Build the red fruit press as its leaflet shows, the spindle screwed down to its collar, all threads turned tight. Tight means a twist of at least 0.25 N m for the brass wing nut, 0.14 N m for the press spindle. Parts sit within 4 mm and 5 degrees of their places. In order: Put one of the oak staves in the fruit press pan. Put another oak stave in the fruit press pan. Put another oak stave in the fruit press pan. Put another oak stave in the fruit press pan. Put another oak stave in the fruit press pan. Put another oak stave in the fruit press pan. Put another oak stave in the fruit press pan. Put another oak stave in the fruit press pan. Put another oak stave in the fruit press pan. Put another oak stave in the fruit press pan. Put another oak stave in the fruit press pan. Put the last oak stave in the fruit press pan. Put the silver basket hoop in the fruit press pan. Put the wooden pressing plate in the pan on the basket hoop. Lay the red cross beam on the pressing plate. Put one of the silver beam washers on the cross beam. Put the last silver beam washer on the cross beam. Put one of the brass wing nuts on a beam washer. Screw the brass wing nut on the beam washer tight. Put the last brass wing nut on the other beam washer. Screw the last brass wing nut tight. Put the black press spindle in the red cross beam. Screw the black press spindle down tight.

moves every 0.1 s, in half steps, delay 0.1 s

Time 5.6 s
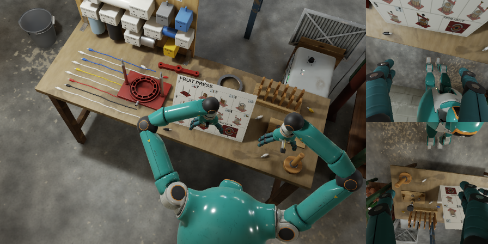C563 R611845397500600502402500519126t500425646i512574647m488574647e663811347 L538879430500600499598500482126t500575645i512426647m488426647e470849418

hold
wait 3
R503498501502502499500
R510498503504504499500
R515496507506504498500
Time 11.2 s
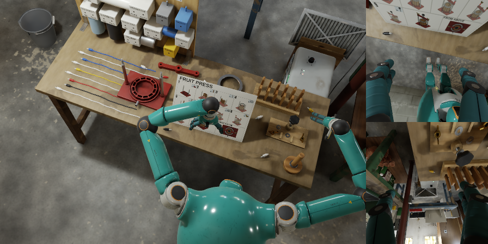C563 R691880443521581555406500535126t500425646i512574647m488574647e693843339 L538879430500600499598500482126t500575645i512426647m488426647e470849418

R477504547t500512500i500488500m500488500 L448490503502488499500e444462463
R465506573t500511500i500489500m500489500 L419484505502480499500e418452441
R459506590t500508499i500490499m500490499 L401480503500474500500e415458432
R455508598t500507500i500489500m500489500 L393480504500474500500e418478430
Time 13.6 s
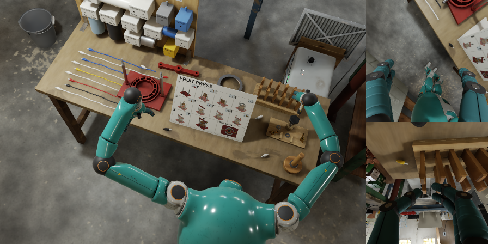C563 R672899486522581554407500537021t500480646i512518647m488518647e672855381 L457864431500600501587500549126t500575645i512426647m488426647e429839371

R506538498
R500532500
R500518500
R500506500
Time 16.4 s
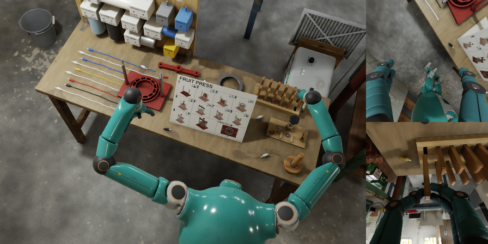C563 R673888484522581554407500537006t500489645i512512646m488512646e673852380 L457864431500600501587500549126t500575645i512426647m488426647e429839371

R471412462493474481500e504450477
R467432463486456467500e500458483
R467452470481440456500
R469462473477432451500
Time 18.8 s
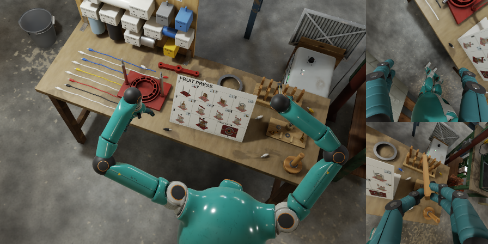C563 R623842448534581548592460503006t500489645i512512646m488512646e658817374 L457864431500600500587500549126t500575645i512426647m488426647e429838371

R456484474467430457500e468468495
R454484474467430457500e465464492
R454484474467430457500e462464491
R456488474465430458500e461468493
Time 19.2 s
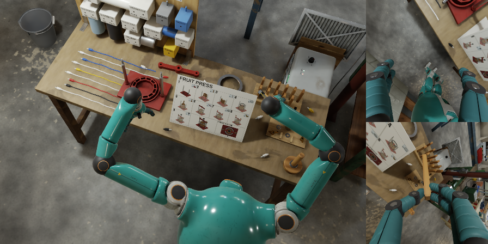C563 R613838442536581546558442557006t500489645i512512646m488512646e652811373 L457864431500600501587500549126t500575645i512426647m488426647e429838371

R457488476466432459500t500527484i500477488m500477488e467478497
R459488477469436463500e471486502
R464490479473444467500e472488504
R475494484480460475500
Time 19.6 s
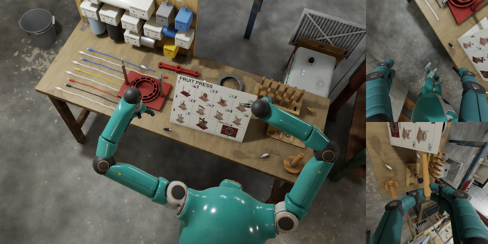C563 R603835436538581545499452588006t500489645i512512646m488511646e643805373 L457864431500600501587500549126t500575645i512426647m488426647e429839371

R481496490486474484500
R492500496493486492500
R497500499
R500500500500500500500
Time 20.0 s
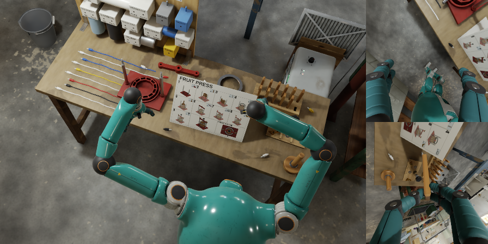C563 R600835434538581545484458589006t500489645i512512646m488511646e641804373 L457864431500600501587500549126t500575645i512426647m488426647e429839371

hold
hold
B502502501
B505506503
R499500503 B509510506
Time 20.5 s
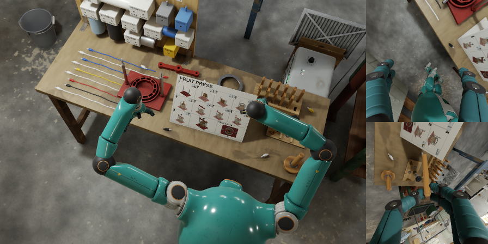C563 R600835435538581545484458589006t500489645i512512646m488511646e641804374 L457863431500600501587500550126t500575645i512426647m488426647e428839371

B513513508
B517517510
B520521513
B523524515
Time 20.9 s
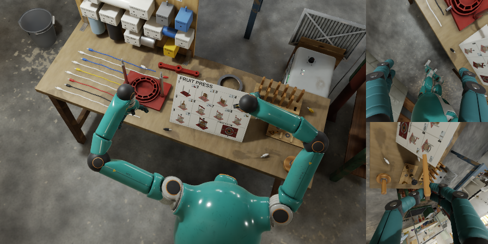C563 R592835443537581546482458589006t500489645i512512646m488511646e635804382 L449863436500600501586500552126t500575645i512426647m488426647e423839374

B525527516
B528530517
B530532519
B532534521
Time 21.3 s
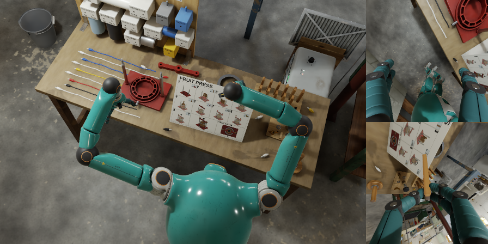C563 R572835461534581548476458588006t500489645i512512646m488511646e618804404 L430863445500600501582499557126t500575645i512426647m488426647e407839383

B534536522
B535537522
B535538522
B536539523
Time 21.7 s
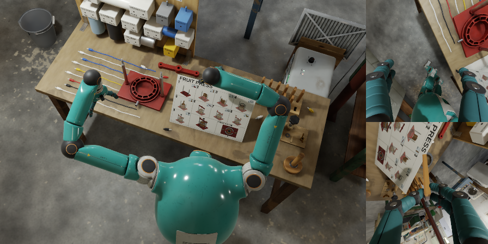C563 R553835478531581550471458586006t500489645i512512646m488511646e604804420 L412864453500600501579499562126t500575645i512426647m488426647e394839388

Rt500526485 B536539523
B535538523
B535537522
B534536522
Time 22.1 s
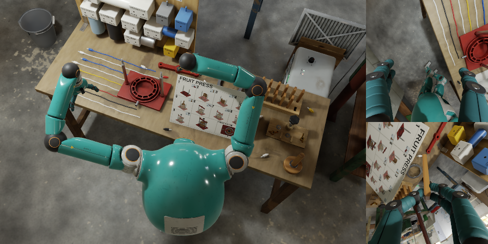C563 R524835497528581552464458584006t500489645i512511646m488511646e578804447 L386864462500600501574499568126t500575645i512426647m488426647e371839397

B532534520
B530533519
B528530518
B525527517
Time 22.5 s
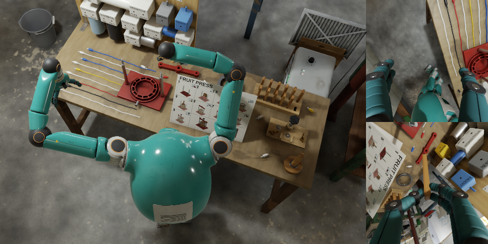C563 R504835510525581553460458582006t500489645i512511646m488511646e563804460 L368864467500600501570499571126t500575645i512426647m488426647e359839401

B523524514
B520521512
B517517511
B513514509
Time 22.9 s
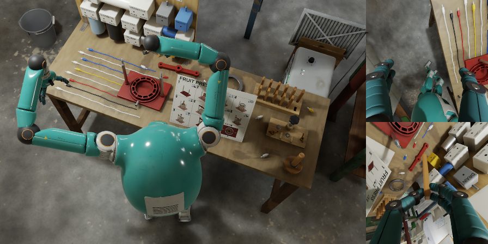C563 R486835519522581554456458580006t500489645i512511646m488511646e545804474 L352864471500600501567499575126t500575645i512426647m488426647e345839404

B509510506
B505506503
hold
hold
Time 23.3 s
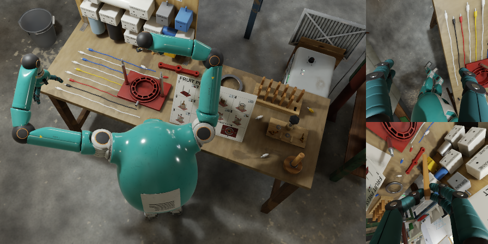C563 R482835522522581555455458579006t500489645i512511646m488511646e541804477 L348864471500600501566499575126t500575645i512426647m488426647e341839404

hold
hold
hold
R494520496496492496500
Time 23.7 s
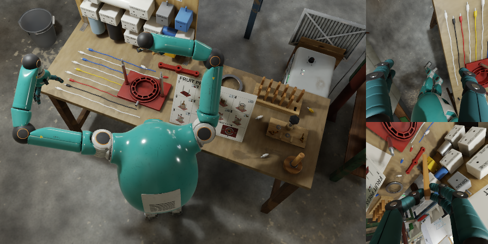C563 R482835521522581555455458579006t500489645i512511646m488511646e541804477 L348864471500600501566500575126t500575645i512426647m488426647e341839404

R488544488494484492500e498502502
R482568484492478488500e496502502
R476580480490474484500e492510510
R474588479488470482500e486520520
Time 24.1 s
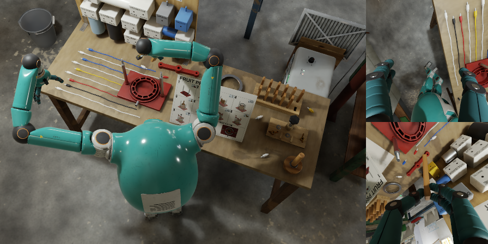C563 R479846519520582554443466574006t500489645i512511646m488511646e541805478 L348864471500600501566500575126t500575645i512426647m488426647e341839405

R474590479488470482500e480524524
R474590479490470482500
R474590479492468482500
R474592479494468480500
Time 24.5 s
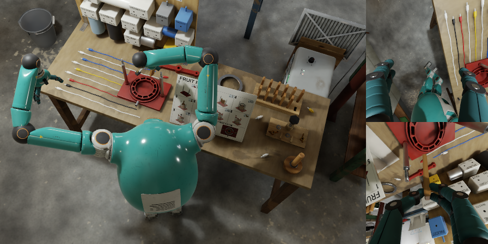C563 R473866514520583552423481561006t500489645i512511646m488511646e536810482 L348863471500600501566499575126t500575645i512426647m488426647e341838404

R476588480496470480500
R482586484496472482500e464528519
R490582490496474484500
R496566494498480488500
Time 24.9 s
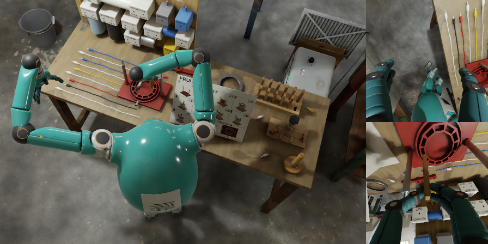C563 R468887510520582554408496540006t500489645i512511646m488511646e526818488 L348864471500600501566499575126t500575645i512426647m488426647e341838404

R498548498500486492500
R500524500
hold
hold
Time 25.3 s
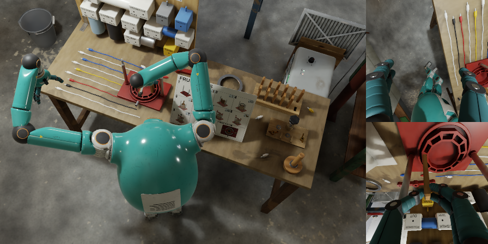C563 R467894510520581555406500534006t500489645i512511646m488511646e524821490 L348864471500600501566500575126t500575645i512426647m488426647e341838404

hold
R504504506500500502500
R510512514500500506500
R512514516500500506500
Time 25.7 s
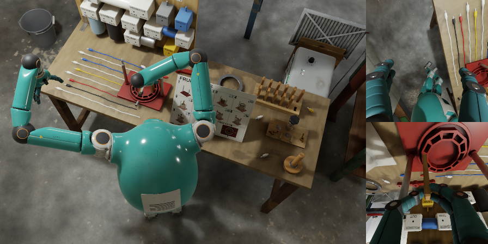C563 R468895512518581555406498534006t500489645i512511646m488511646e527822491 L348864471500600501566499575126t500575645i512426647m488426647e341838404

R510514514502500506500
R504514508
R502514502
R500514500
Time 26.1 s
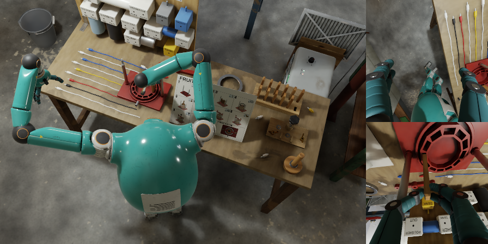C563 R470898514516581556406495534006t500489645i512511646m488511646e529824492 L348864471500600501566499575126t500575645i512426647m488426647e341838404

R500516500
R500520500
R500522500
R500524500
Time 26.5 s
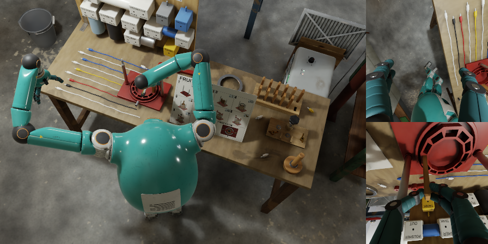C563 R470902514516581556406495534006t500489645i512511646m488511646e528826493 L348864471500600501566500575126t500575645i512426647m488426647e341838404

R500524500
R500516500
hold
R500504498
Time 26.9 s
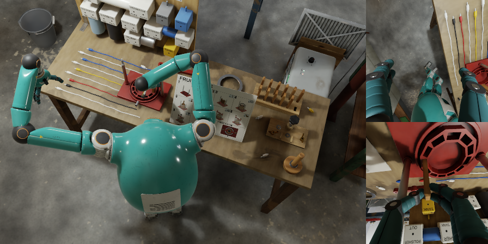C563 R470906514516581556406495534006t500489645i512511646m488511646e527828494 L348863471500600501566499575126t500575645i512426647m488426647e341838404

hold
Rt500520490i500482491m500482491
Rt500507498i500494498m500494498
Rt500499500i500501500m500501500
Rt500498500i500502500m500502500
Rt500497500i500503500m500503500
Rt500497500i500504500m500504500
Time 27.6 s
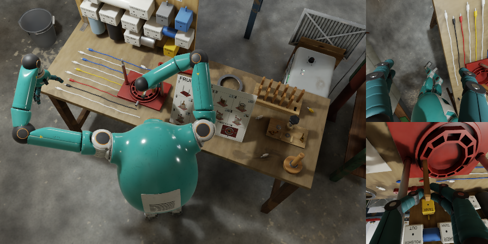C563 R470906513516581556406495534010t500486646i512513647m488513647e527828494 L348864471500600501566500575126t500575645i512426647m488426647e341838404

Rt500494500i500506500m500506500
Ri500504500m500504500
hold
hold
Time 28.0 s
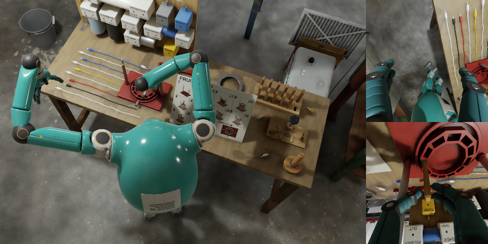C563 R470906513516581556406495534021t500481646i512519647m488518647e527828494 L348863471500600501566499575126t500575645i512426647m488426647e341838404

R500496500
R500478500
R498456502500504500500
R494442506498524500500
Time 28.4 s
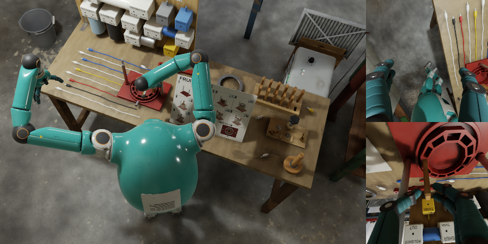C563 R470904513516581556406495534022t500480646i512519647m488519647e527827494 L348864471500600501566500575126t500575645i512426647m488426647e341838404

R488438512496548502500e466474483
R482434516494562502500
R482428518494568502500
R492428518496570504500e454478477
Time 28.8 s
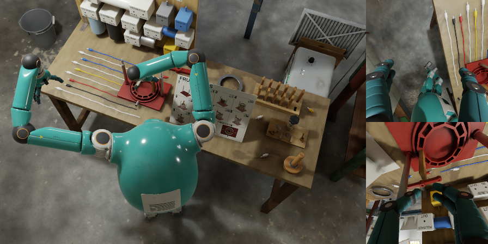C563 R468889516534584543425496567022t500480646i512519647m488519647e519822489 L348864471500600501566500575126t500575645i512426647m488426647e341838404

R504430518498572504500e453462465
R520432518498572504500e465456459 Le500500498
R534436515498570506500e487466470
R550454511498570506500e512482488
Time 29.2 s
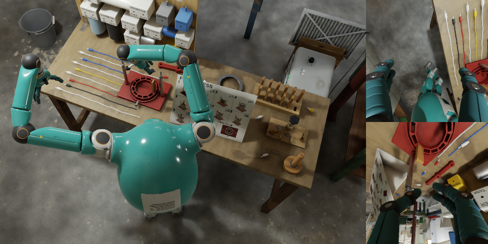C563 R469875519547586521465496593022t500480646i512519647m488519647e512815483 L348863471500600501566499575126t500575645i512426647m488426647e341838404

R564464507500572506500e528480491
R572470503502572506500e540480497
R574478501502572506500e554488503
R574484499502570506500e566490503
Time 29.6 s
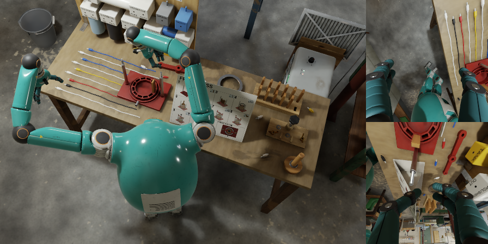C563 R484865519545589492525496597022t500480646i512519647m488519647e521810481 L348863471500600501566499575126t500575645i512426647m488426647e341839404

R576490499502570506500e572492503
R578490496504572506500e578488494
R578494494504572504500e582494494
R576494493504570504500e588498490
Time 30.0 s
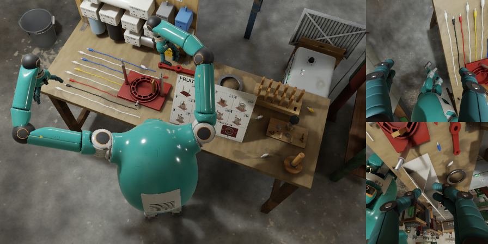C563 R499863519533591475567497574022t500480646i512519647m488519647e533808481 L348864471500600501566499575126t500575645i512426647m488426647e341839404

R578494494506570504500e590496480
R578498494506570502500e583494472
R578498492506572502500e591502468
R576496491508572500500e597512468
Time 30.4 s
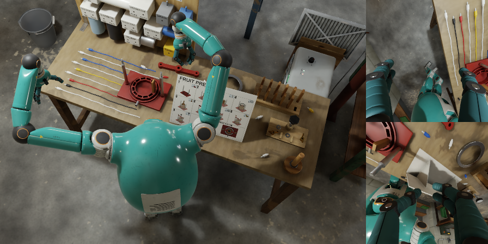C563 R518863517511593465597497522022t500480646i512519647m488519647e558807475 L348864471500600501566499575126t500575645i512426647m488426647e341839404

R578502492508570500500e599526468
R578500492508570498500e595530462
R576502493506572498500e589536460
R574498493506570498500e585540454
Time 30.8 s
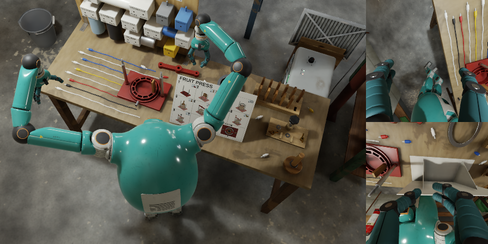C563 R533863515494595469597498475022t500480646i512519647m488519647e574812470 L348864471500600500566500575126t500575645i512426647m488426647e341839405

R576502493506570496500e577542452
R576504493506572494500e569542453
R574502493506572494500e561542453
R574502493504570492500
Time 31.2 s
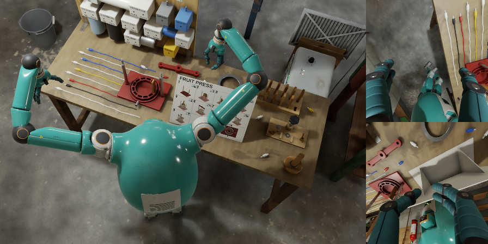C563 R551863514481597482564499424022t500480646i512519647m488519647e595823457 L348863471500600501566499575126t500575645i512426647m488426647e341838404

R576506493502570492500
R574506493504570492500
R574506493504572492500
R572508495502572492500
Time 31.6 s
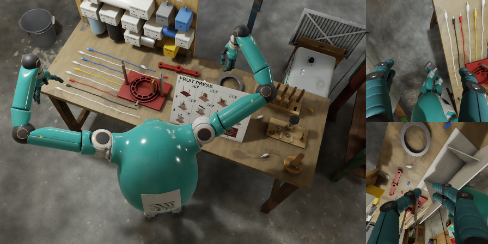C563 R566864512480598494522498403022t500480646i512519647m488519647e602830449 L348864471500600501566499575126t500575645i512426647m488426647e341838404

R572510497500572492500
R572512497498570492500
R574516497498570492500
R572518497498572492500
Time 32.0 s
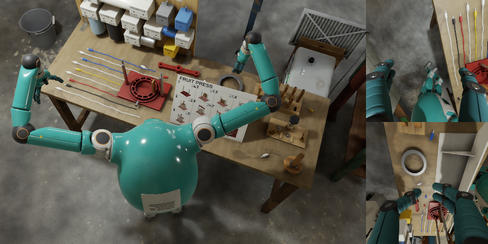C563 R584867511485599504462499407022t500480646i512519647m488519647e608838441 L348864471500600501566499575126t500575645i512426647m488426647e341838404

R570522497496572494500
R568526499496570494500
R566532499496572494500
R564536501494572494500
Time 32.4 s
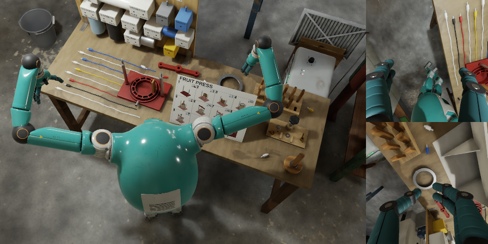C563 R598872511492599507424499435022t500480646i512519647m488519647e610841438 L348864471500600501566499575126t500575645i512426647m488426647e341838404

R564540501494570496500
R558544501494570496500
R552550501494570498500
R544556501494568498500
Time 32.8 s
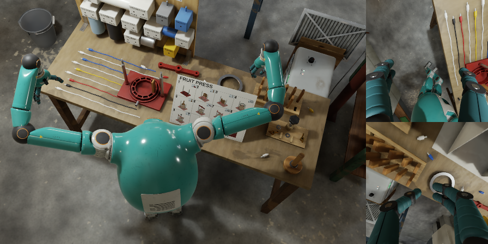C563 R613882511499600504400499491022t500480646i512519647m488519647e611843436 L348864471500600501566499575126t500575645i512426647m488426647e341838404

R534558501494564500500
R520550502496548500500
R508536502498530500500
R500520500
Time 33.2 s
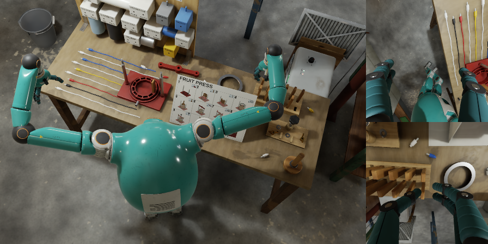C563 R620892511500600501405500530022t500480646i512519647m488519647e611843437 L348864471500600501566500575126t500575645i512426647m488426647e341838404

hold
R500500500500500500500
hold
R500502498
R502518490500502500500e506514490
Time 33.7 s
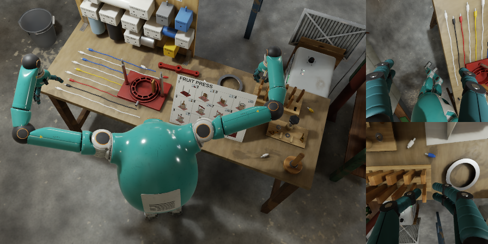C563 R620895511500600500406500535022t500480646i512519647m488519647e611843437 L348864471500600501566499575126t500575645i512426647m488426647e341838404

R506534482500504500500
R506540482
R504540486500502500500
R502538492
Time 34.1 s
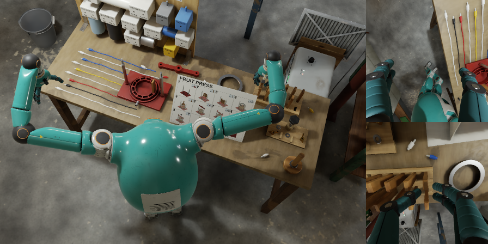C563 R621901508500600500407500537022t500480646i512519647m488519647e612846434 L348863471500600501566499575126t500575645i512426647m488426647e341839404

R500532498
R500520500
hold
hold
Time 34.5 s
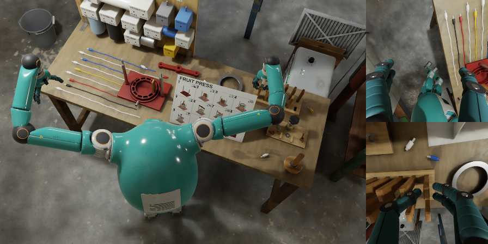C563 R621908507501600500407500537022t500480646i512519647m488519647e612847433 L348864471500600501566499575126t500575645i512426647m488426647e341839404

Rt500505500i500496500m500496500
Ri500495500m500495500
Rt500506500i500495500m500495500
Rt500506500i500495500m500495500
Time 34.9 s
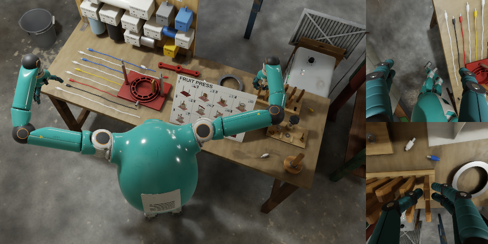C563 R621908507500600500407500537014t500484646i512515647m488515647e612847433 L348864471500600501566500575126t500575645i512426647m488426647e341839404

Rt500505500i500495500m500495500
Rt500503500i500495500m500495500
Rt500506497i500496498m500496498
Rt500517491i500488494m500488494
Rt500527484i500481490m500481490
